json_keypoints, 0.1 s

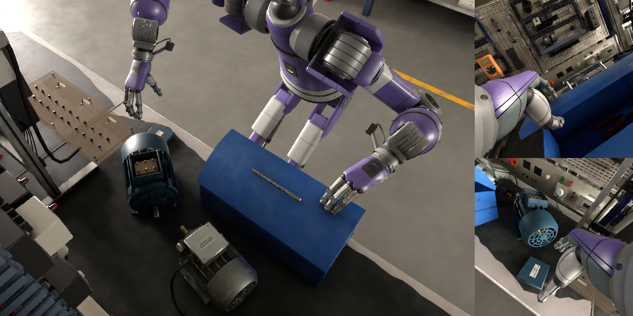R 428 -248 131, -6 18 -98, 96 29 0, 96, tips 15 -11 123, 21 104 125, 4 105 125, -12 105 122. L 347 391 216, 51 -17 -85, -86 3 -52, 43, tips 15 -18 124, 21 -76 125, 4 -75 125, -13 -76 122. Camera 843 551 985, -44 -42 -80, -71 70 2
{"right": {"points": [434.4, -270.0, 248.8, 372.2, -265.2, 131.0, 483.3, -231.6, 130.8], "thumb": [15.1, -11.0, 123.4], "index": [21.1, 104.3, 124.7], "middle": [4.3, 105.2, 125.4], "ring": [-12.5, 105.1, 121.8]}, "left": {"points": [286.5, 411.2, 317.5, 320.3, 391.8, 199.7, 374.1, 390.0, 232.3], "thumb": [15.3, -17.5, 124.2], "index": [21.3, -75.5, 125.3], "middle": [4.3, -75.4, 125.5], "ring": [-12.6, -75.8, 121.6]}}

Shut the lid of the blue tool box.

{"right": {"points": [434.2, -270.2, 248.8, 372.0, -265.3, 131.0, 483.1, -231.8, 130.9], "thumb": [15.1, -10.3, 123.6], "index": [21.2, 104.1, 124.8], "middle": [4.4, 105.3, 125.4], "ring": [-12.4, 105.3, 121.8]}, "left": {"points": [264.2, 414.1, 292.6, 311.9, 392.9, 180.2, 360.6, 389.5, 218.7], "thumb": [14.9, -18.3, 124.2], "index": [20.5, -75.0, 125.3], "middle": [4.3, -75.3, 125.5]}}
